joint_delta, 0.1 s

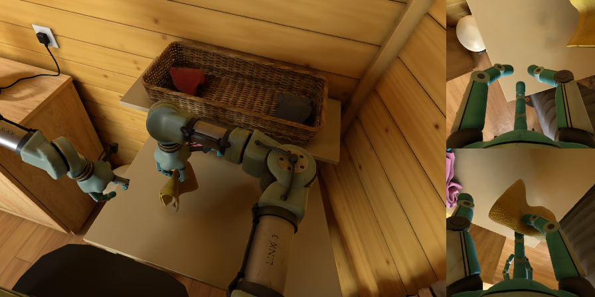R joints 90 9 -93 92 119 -105 -60, 488 31 218, 7 0 -100, -100 6 -7, 61, tips 0 -88 145, 13 5 149, -13 4 149. L joints 102 50 -128 134 72 -63 -143, 417 199 156, 29 -17 -94, 22 -95 24, 29, tips 0 22 146, 19 -11 147, -19 -11 147. Torso joints 388. Base. Camera 118 -174 874, 60 13 -79, 29 -95 7

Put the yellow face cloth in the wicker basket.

R501500502501503497503485t500501500i494498498m505500498 L502501500500503500498501t500500500i500500500m500500500 T527 B500500500
